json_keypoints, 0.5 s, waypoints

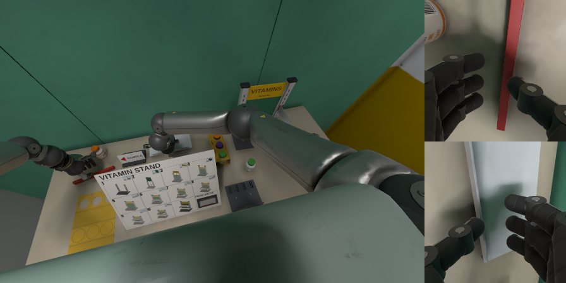R 585 101 77, 44 -1 -90, 90 2 44, 20, tips 0 -20 145, 23 18 147, 0 18 147, -23 18 146. L 551 498 54, 19 4 -98, -95 -23 -20, 22, tips 0 21 145, 23 -19 146, 0 -19 146, -23 -19 146. Base. Camera 124 -11 785, 52 -13 -84, -23 -97 0
{"right": {"points": [532.3, 102.6, 184.1, 567.5, 100.5, 67.7, 603.5, 101.4, 85.4], "thumb": [0.0, -19.7, 145.3], "index": [23.0, 17.9, 146.5], "middle": [0.0, 18.1, 147.0], "ring": [-23.0, 18.0, 146.4]}, "left": {"points": [527.5, 493.3, 172.1, 530.6, 493.7, 50.3, 570.6, 503.2, 58.6], "thumb": [0.0, 20.6, 145.0], "index": [23.0, -18.7, 146.3], "middle": [0.0, -18.9, 146.4], "ring": [-23.0, -18.7, 146.4]}, "base": [0.0, 0.0, 0.000]}

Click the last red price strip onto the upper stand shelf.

{"right": {"points": [534.6, 107.2, 181.9, 569.9, 106.1, 65.5, 605.7, 107.1, 83.2], "thumb": [0.0, -19.9, 145.2], "index": [23.0, 18.1, 146.9], "middle": [0.0, 18.2, 147.0], "ring": [-23.0, 18.2, 146.7]}, "left": {"points": [527.6, 492.3, 172.7, 530.5, 492.7, 50.9, 570.6, 502.3, 59.2], "thumb": [0.0, 20.5, 145.0], "index": [23.0, -18.9, 146.3], "middle": [0.0, -19.0, 146.3], "ring": [-23.0, -18.8, 146.4]}}
